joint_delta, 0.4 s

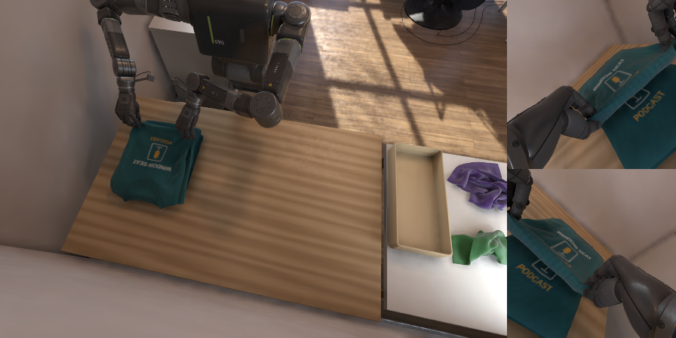R joints -44 76 20 130 -146 37 -136, 359 -349 144, 19 4 -98, 97 18 19, 0, tips 16 36 125, 20 52 126, 3 51 126, -13 47 122, -28 49 109. L joints 76 -1 -105 109 24 -92 104, 360 -131 141, 19 -4 -98, -96 20 -19, 3, tips 17 -33 125, 22 -52 126, 5 -52 127, -13 -47 122, -27 -49 110. Torso joints 372. Base. Camera 840 287 1070, -39 -11 -92, -24 97 -1

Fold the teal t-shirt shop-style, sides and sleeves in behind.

R490401481510455496438499t504539480i498477489m502488493r500501500l500500500 L401496511504401446475497t503459480i496524488m500515492r500499500l500500500 B500500500
